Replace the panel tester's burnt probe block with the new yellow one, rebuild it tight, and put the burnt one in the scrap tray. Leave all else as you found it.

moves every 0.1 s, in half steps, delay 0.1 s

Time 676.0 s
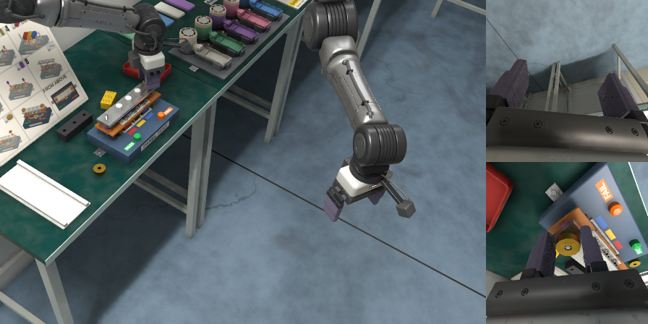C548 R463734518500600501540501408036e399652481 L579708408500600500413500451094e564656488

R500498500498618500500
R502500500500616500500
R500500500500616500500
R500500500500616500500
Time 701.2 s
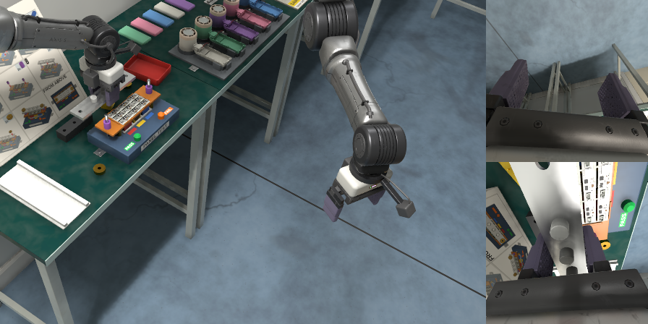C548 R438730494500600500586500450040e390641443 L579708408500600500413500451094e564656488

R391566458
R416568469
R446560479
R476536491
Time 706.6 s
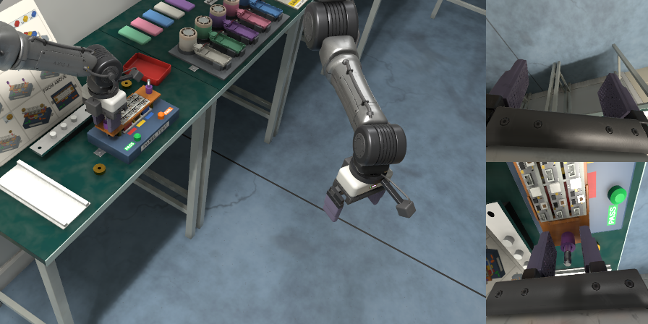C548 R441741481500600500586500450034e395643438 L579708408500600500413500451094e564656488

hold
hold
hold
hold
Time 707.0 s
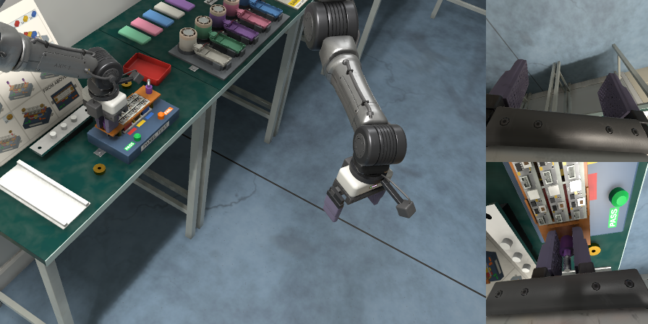C548 R441742481500600500586500450017e395643438 L579708408500600500413500451094e564656488

hold
R500474500
R500448500
R500432498
R497432495
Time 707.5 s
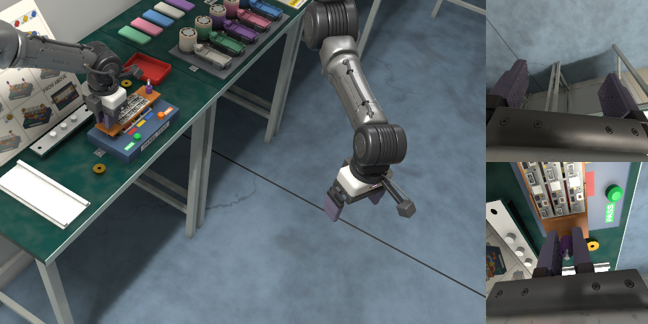C548 R441736481500600500586500450017e393641437 L579708408500600500413500451094e564656488

R477460478
R456500458
R446544448
R448576450
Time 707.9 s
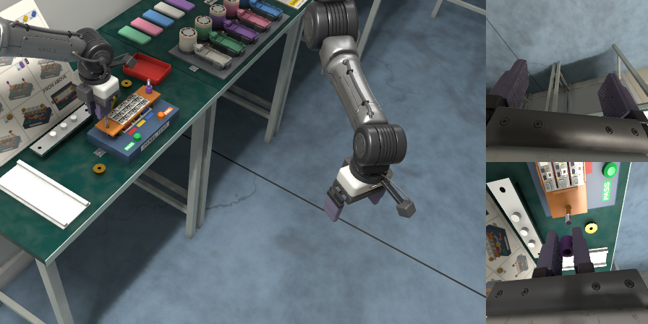C548 R437728477500600500586500450017e387634433 L579708408500600500413500451094e564656488

R459594462
R472598473e532536507
R485584487
R494564493
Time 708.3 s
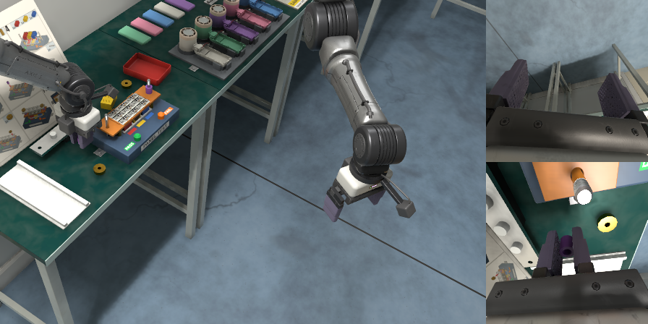C548 R427747468500600500586500450017e390637433 L579708408500600500413500451094e564656488

R498542498
R500524500
R500512500
R500506500500500500517
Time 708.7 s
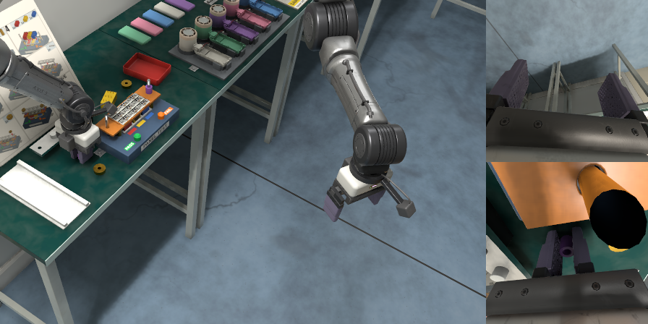C548 R427757467500600500586500450017e395642436 L579708408500600500413500451094e564657488

hold
hold
hold
hold
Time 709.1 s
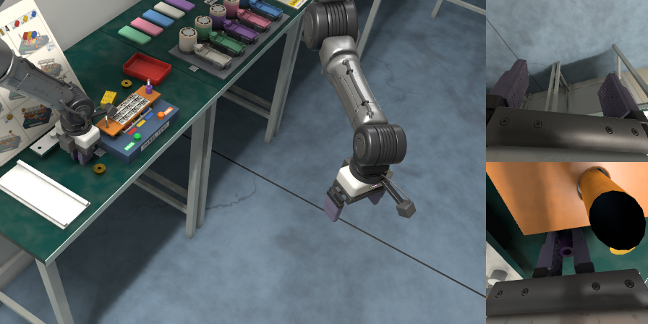C548 R427758467500600500586500450020e395643436 L579708408500600500413500451094e564657488

hold
hold
hold
R500462500
R500420502
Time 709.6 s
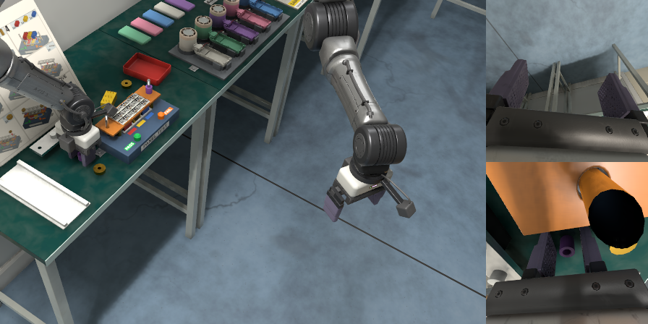C548 R427758467500600500586500450034e395643437 L579708408500600500413500451094e564657488

R504396507
R515390521
R532396544
R546410564e493496508
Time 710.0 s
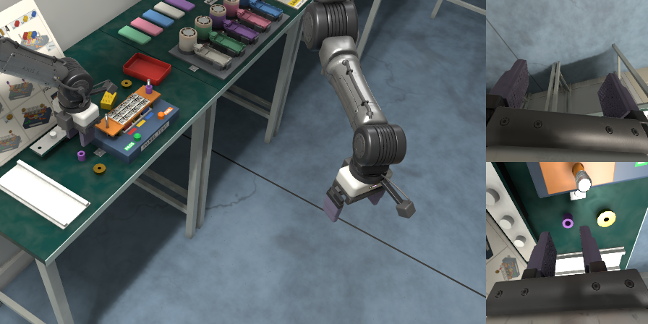C548 R428738469500600500586500450034e386632432 L579708408500600500413500451094e564657488

R561434583e515528523
R567454592
R571472601
R571486601
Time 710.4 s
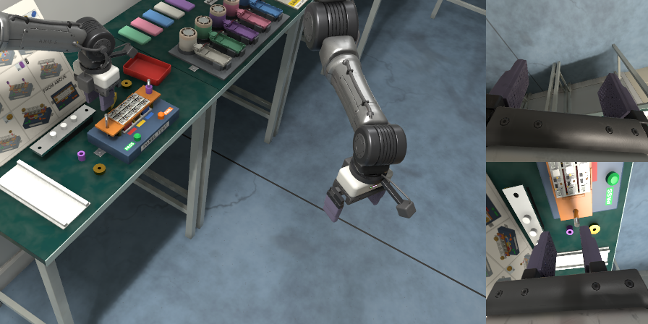C548 R440722486500600500586500450034e388637437 L579708408500600500413500451094e564656488

R573502601
R570516597
R564534589e568556571
R552550573e566546559
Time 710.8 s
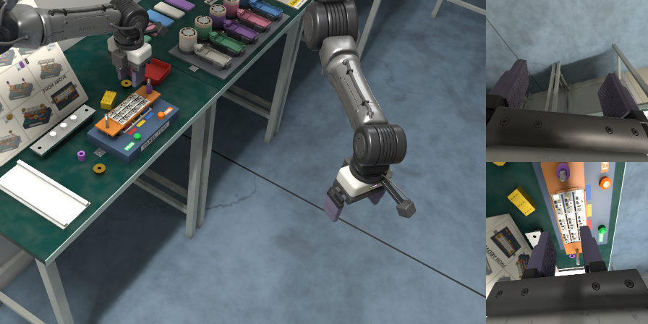C548 R455722507500600500586500450034e400651453 L579708408500600500413500451094e564656488

R532564542
R509572514
R498562498
R500544498502500500474
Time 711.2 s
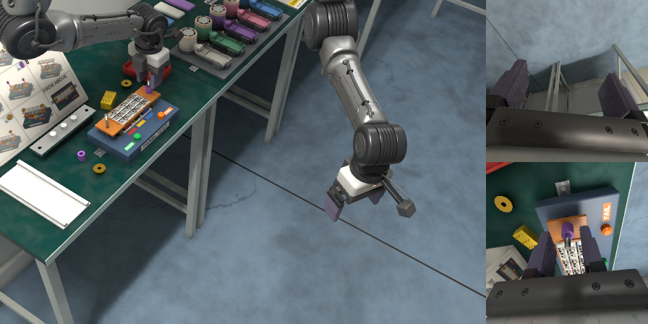C548 R463736518500600500586500450034e411658463 L579708408500600500413500451094e564656488

R500522500
hold
hold
hold
